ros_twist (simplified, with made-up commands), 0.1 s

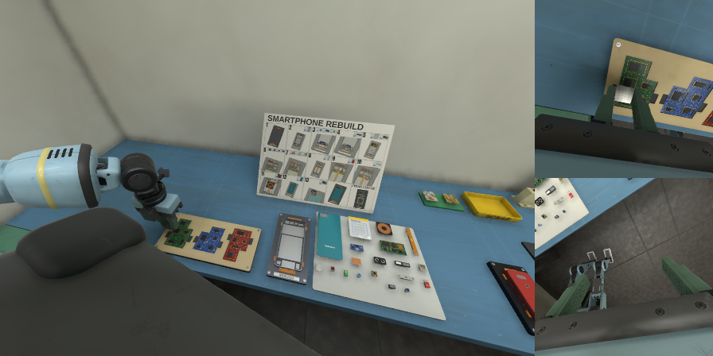R 335 -384 1142, 0 0 -100, 0 -100 0, 110. L 308 461 876, 0 0 -100, 29 -96 0, 25. Base. Head 29 43. Camera 154 40 1380, 64 35 -68, 48 -88 0

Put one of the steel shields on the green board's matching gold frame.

right_twist: {linear: {x: 0.000, y: 0.000, z: 0.000}, angular: {x: 0.00, y: 0.00, z: 0.00}}
right_gripper: {position: 0.110}
left_twist: {linear: {x: 0.020, y: -0.023, z: -0.089}, angular: {x: 0.01, y: 0.00, z: -0.06}}
left_gripper: {position: 0.022}
cmd_vel: {linear: {x: 0.000, y: 0.000}, angular: {z: 0.00}}
head: {pan: 0.00, tilt: 0.00}
